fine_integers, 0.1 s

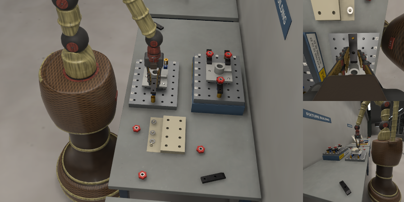R 403 9 140, 0 -1 -100, -100 -2 0, 28. Base. Camera 494 -1280 1427, -5 67 -74, 100 8 0
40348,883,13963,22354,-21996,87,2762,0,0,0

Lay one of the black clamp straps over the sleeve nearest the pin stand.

40250,2289,13517,22157,-22226,21,1832,12,-15,5
